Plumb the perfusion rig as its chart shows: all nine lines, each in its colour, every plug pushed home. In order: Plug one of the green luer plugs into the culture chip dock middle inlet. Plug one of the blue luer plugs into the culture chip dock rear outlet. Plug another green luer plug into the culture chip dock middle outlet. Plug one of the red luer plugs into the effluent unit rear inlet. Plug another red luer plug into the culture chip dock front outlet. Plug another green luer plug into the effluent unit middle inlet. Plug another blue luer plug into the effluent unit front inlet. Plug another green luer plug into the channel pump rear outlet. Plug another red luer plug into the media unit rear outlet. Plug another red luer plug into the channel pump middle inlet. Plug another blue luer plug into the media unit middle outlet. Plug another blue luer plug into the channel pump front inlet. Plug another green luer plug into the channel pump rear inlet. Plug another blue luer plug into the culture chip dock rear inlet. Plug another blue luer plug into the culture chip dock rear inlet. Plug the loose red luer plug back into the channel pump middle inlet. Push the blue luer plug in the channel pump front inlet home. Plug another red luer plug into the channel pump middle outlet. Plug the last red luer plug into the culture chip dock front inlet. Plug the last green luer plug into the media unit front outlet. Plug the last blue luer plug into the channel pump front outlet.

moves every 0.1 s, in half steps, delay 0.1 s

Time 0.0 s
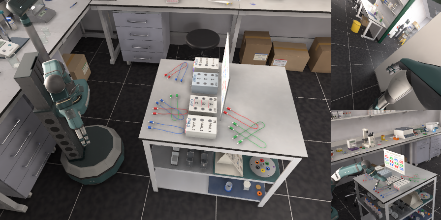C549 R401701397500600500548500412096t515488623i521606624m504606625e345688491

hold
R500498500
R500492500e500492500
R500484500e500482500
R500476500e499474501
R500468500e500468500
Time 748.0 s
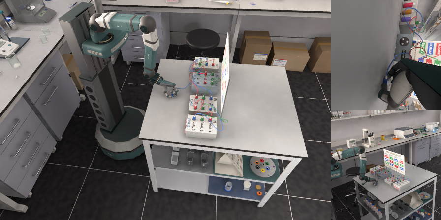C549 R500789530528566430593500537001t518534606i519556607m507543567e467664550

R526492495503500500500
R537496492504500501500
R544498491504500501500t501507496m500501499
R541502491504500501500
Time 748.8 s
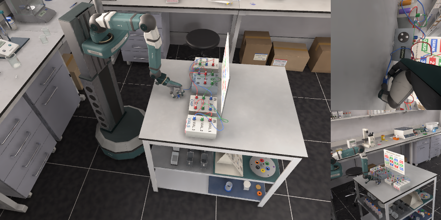C549 R511789527527568432593500536002t518534607i519556607m507544563e467662552

Rt500496501i500503500
Rt500496500i500503500
hold
hold
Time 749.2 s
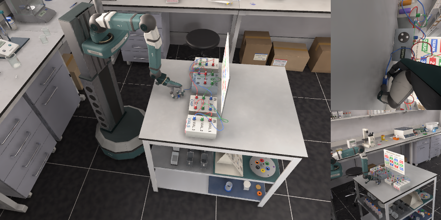C549 R511789527527568432593500536006t518531607i519559607m507544563e467662552

Rt500501500i499502500m500499505
Rt500502500m500498507
Rm500499507
hold
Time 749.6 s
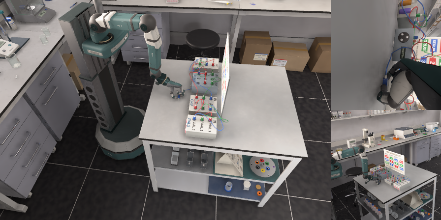C549 R511789527527568432593500536007t518531607i518562608m507543569e467662552

Rm500501502
R501500501501500501500
R500500506508504503500
R498498510513506504500
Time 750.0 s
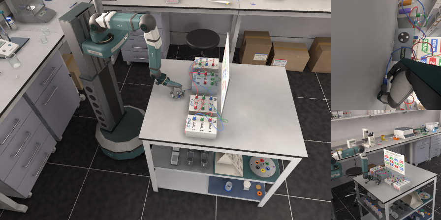C549 R511790528526568432593500536007t518531607i518562608m507543571e467662552

R497498508510504504500
Rm500500501
hold
hold
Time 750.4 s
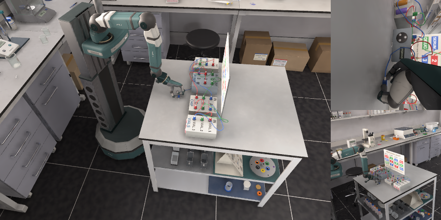C549 R510789529523573436594500534007t518531607i518562608m507543572e467660552

Rt500505499i501495500m500500502
hold
Rt500504500i500495500
Rt501504497i501496497m500500499
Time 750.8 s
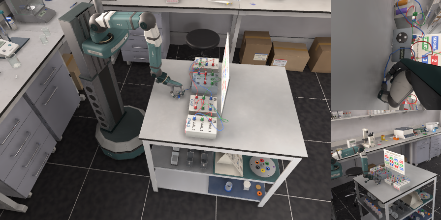C549 R510789529523573436594500534002t518534606i519559608m507543574e467660552

Rt502510494i502491494m500500497
Rt502515490i503487491
Rm500500497
Rt502517491i503486492m500500497
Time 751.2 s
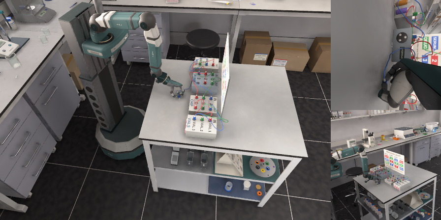C549 R510789529523573436594500534001t518535606i519558607m507543571e467660552

Rm500500497
Rm500500497
Rt501516490m500500497
R500496500
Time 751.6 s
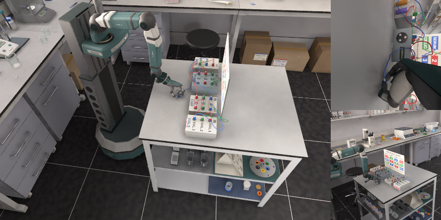C549 R510789529523573436594500534000t518535607i518558607m507543568e467660552

R501486499501502499500m500500497
R501474499507506496500
R500462500514512492500
R501456501521518490500m500501499
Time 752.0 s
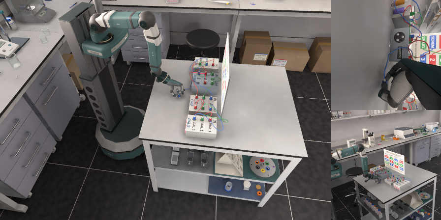C549 R511787529523574437595498532000t518535606i518558607m507543564e467657552

R506454503526520489500
R510456504528522486500
R511458509530522485500
R513458513530522485500
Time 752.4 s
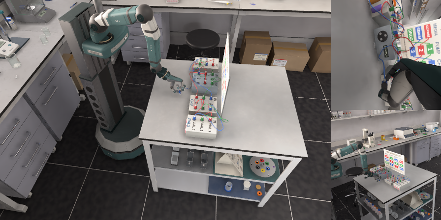C549 R511778530521583448598486517001t518535606i518558607m507544563e464649553

R513460513530522485500
R514460511530522485500
R513460510531522486500
R511460511531522486500
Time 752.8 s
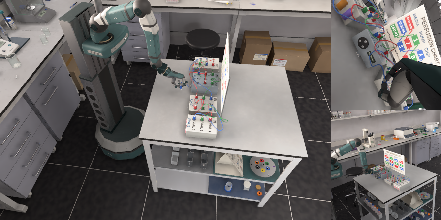C549 R514770533523590463597474497001t518535606i518558607m507544563e462641555

R511460511530520485500
R513462513530520485500
R517466512531520486500
R522474512531520486500
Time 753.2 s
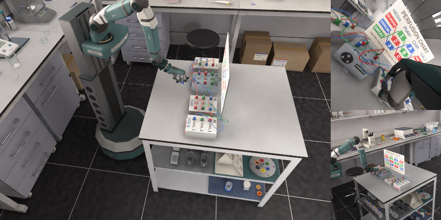C549 R517762536528594480591467476001t518535606i518558607m507544563e459635557

R530480513531520486500
R535486513533518485500
R538488513533518485500
R537490515533518485500
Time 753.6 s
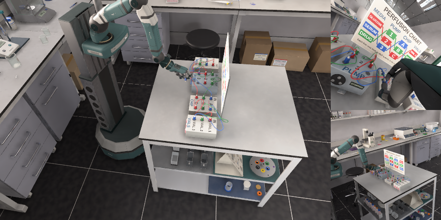C549 R523757540536593497583467455001t518535606i518558607m507544563e458633559

R538492513533518485500
R538496513531518486500
R539498509531518486500
R540502506533518488500
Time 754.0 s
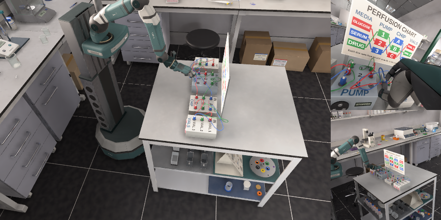C549 R531755543546588513572471437001t518535606i518558607m507544563e460634560

R540508503533520488500
R537514500533520488500
R533518499531520486500
R523524500530518488500
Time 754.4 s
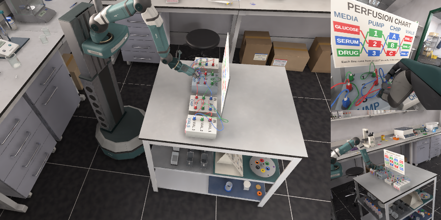C549 R540756545556579526561482422001t518535606i518558607m507544563e463639561

R511534500527516488500
R504534499520514492500
R501528499511508494500
R500516497506504497500
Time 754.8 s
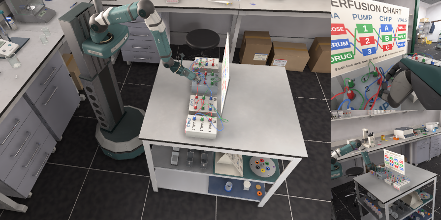C549 R544762545565568533550494413001t518535606i518558607m507544563e466647560

hold
hold
hold
R497500497493496501500
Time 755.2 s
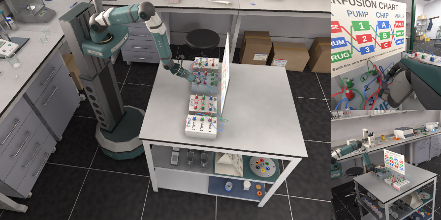C549 R544764545567567533548496412001t518535606i518558607m507544563e467649560

R494502494484492501500
R492506491476488501500
R490508490470486501500
R492506491473488501500
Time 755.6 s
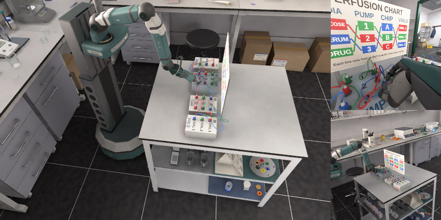C549 R542765544564571528554485417001t518535606i518558607m507544563e467650559

R493504493480492500500
R496502496489496500500
hold
hold
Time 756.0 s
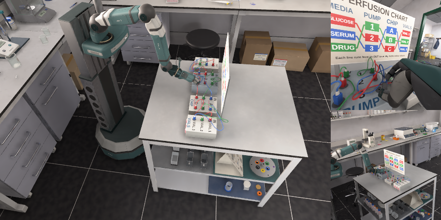C549 R541766542563575523558475422001t518535606i518558607m507544563e467651558

hold
hold
hold
R501500501
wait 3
R503502503500500503500
R507504507501498507500
R513504513500496508500
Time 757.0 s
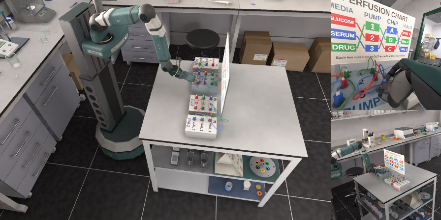C549 R541766542562575523558476422001t518535606i518558607m507544563e467651558

R515502519498494507500
R520502520497492506500
R521502519496492504500
R521500516496494501500
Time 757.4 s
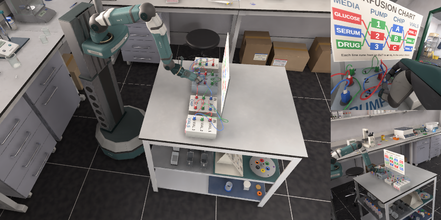C549 R544767546557578525562478425001t518535606i518558607m507544563e468651560

R520500514497496497500
R517500512
R508500506503500497500
R499500496513508496500
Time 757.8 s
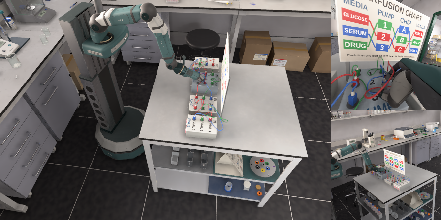C549 R548767549557579525565476428001t518535606i518558607m507544563e469652562

R487500487523516495500t502517490i503484491m500501499
R480500483528520492500
R478500483528520489500
R480500486524518490500
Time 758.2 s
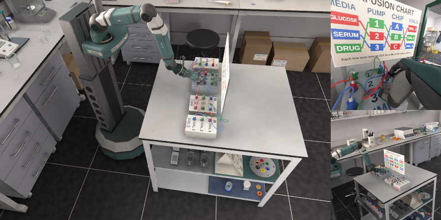C549 R547767547562572530557484419001t518535607i519558608m507545563e468652561

R487500490517512492500
R493500496509506494500
R497502497
hold
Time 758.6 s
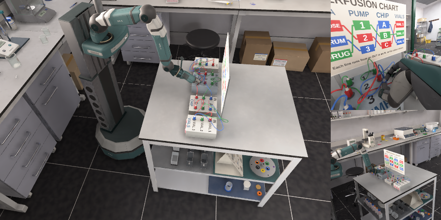C549 R544767545569564533548492413001t518535607i520558608m507545562e468653560

R499500499500500500500
R500500500500500503500
R501498499497496514500
R503496497495494524500
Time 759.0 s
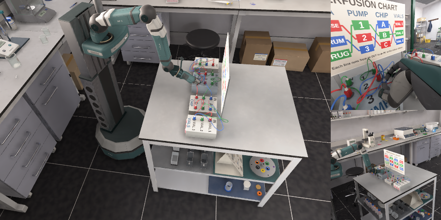C549 R544767545569565533548493413001t518535607i520558608m507545562e468653559

R500496497496494518500
R496500499
hold
R499504501
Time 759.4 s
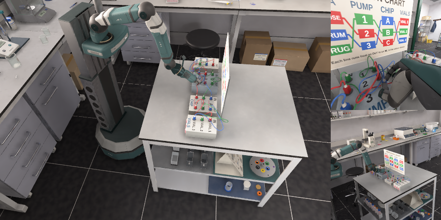C549 R544767545560573533552496415001t518535607i520557608m507545562e467649560

R500504500
R500506500
R500506503
hold
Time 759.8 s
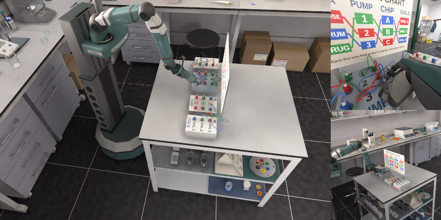C549 R544768545560573533552496415001t518535607i520557608m507545562e467650560

R497504503
R494504500
R496504496
R500504494
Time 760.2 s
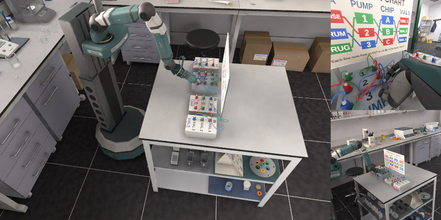C549 R543768545560573533552496415001t518536606i520557608m507545562e467650560

R503504497
R506504500
R504506501
R501508501
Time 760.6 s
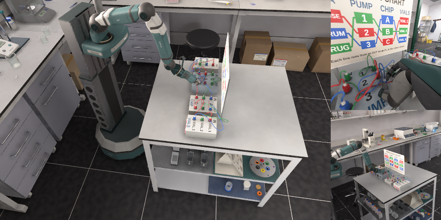C549 R544768545560573533552496415001t519535607i520557608m507545562e467650559

R499510501
R499512501
R499512501
R500510500
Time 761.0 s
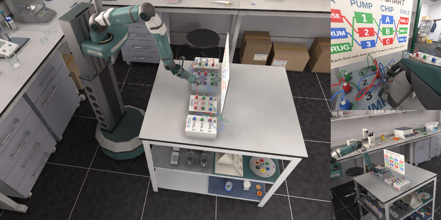C549 R543768545560573533552496415001t519535607i520557608m507545562e467651559

hold
hold
hold
R500512500
R500516500
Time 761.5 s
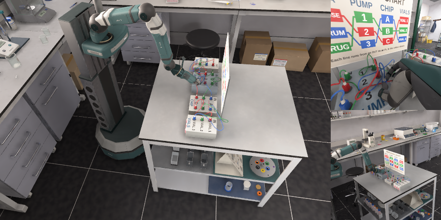C549 R543769545560573533552496415001t519535606i520557608m507545562e467651559

R501520501
R501522501
R501522501
R499516501
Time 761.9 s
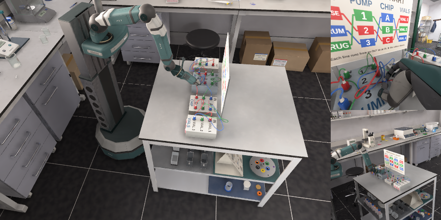C549 R543770545560573533552495415001t520535606i520557607m507545562e468652559

R499518501
hold
R499512501
R500506500
hold
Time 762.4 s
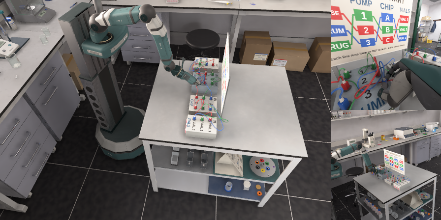C549 R543770545560573533552495415001t520535606i520558608m507545562e468653559

hold
R500500500
hold
hold
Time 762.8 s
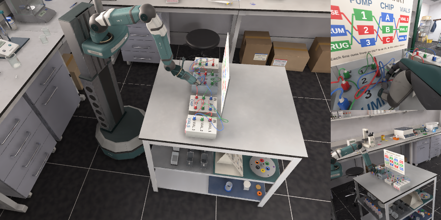C549 R543770545560573533552496415001t519535607i520557608m507545562e468652559

hold
Ri502484490
R500504500t500514492i502487492m500499502
R500506500t499505497i500497497m500498507
R499508501t499496499i500505499m500500508
Rt499494501i499507500m499500509
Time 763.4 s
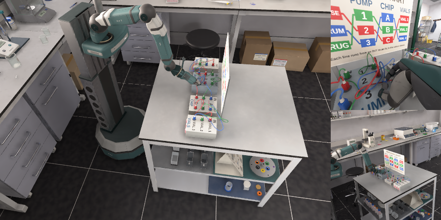C549 R544770545560573533552496415001t519535606i518558607m507543567e468652559

Rt499493502i499507501
Rt499496501
Rt500499499i500501500m500500501
hold
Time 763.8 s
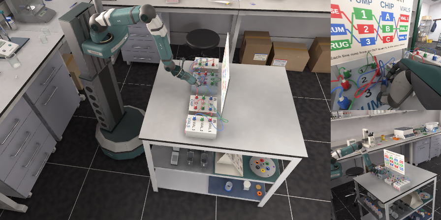C549 R543771545560573533552496415011t518529606i518565608m506544574e468653559

Ri500499500
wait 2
R496492499
R492484494500502500500t499494501i499506500
R485474490t499491501i499510500
R478464488500504500500t499491501
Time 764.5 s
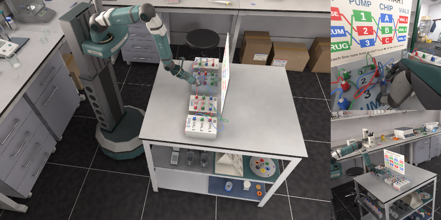C549 R542769544560573532551496414015t517526607i517568608m506544574e467651559

R473456487500504500500t499495500
R472450486500504500500
R476456487500504500500
R482468490
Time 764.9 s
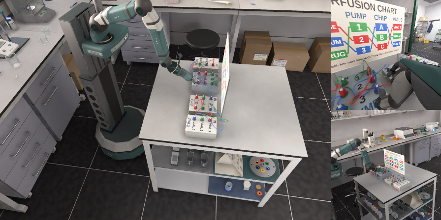C549 R537759541561573531549496413025t516519607i517575608m506544574e463642558

R490484496501502501500
hold
R500500500
hold
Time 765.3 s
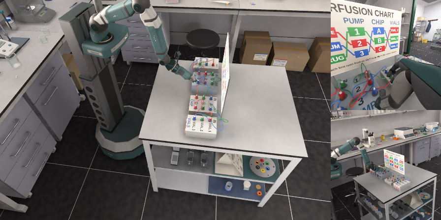C549 R535756540561573530548497412025t516519607i517575608m506544574e461638558

R499500499
R489500494500502497500
R473502490500506494500
R452504482502510490500
R435506474502514487500
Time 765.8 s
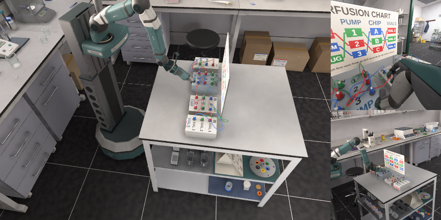C549 R530757538565571528544495410025t516519607i517575608m506544574e460638556

R428514469502516484500
R433526468502516482500
R447544465500516480500
R462562464499514479500
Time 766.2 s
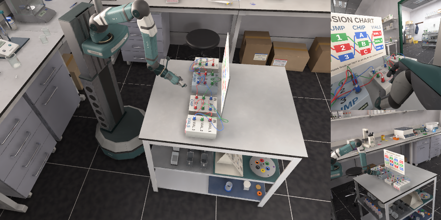C549 R518760532575563522534492406025t516519607i517575608m506544574e460642551

R474572464499514479500
R476572467499512479500
R481556474499510484500
R487536481499506490500
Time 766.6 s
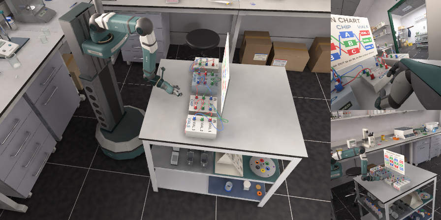C549 R513774525585551514524487404025t516519607i517575608m506544574e463662543

R493516490
hold
R499500499
hold
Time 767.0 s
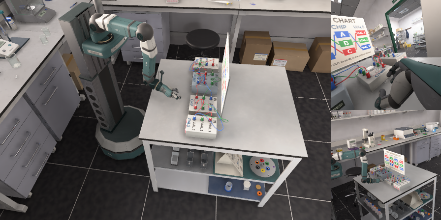C549 R512777523586549512522486403025t516519607i517575608m506544574e463670541

hold
hold
hold
hold
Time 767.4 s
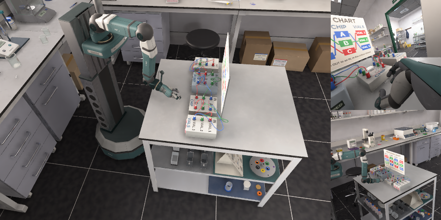C549 R512777523586549512522486403025t516519607i517575608m506544574e463670541

hold
hold
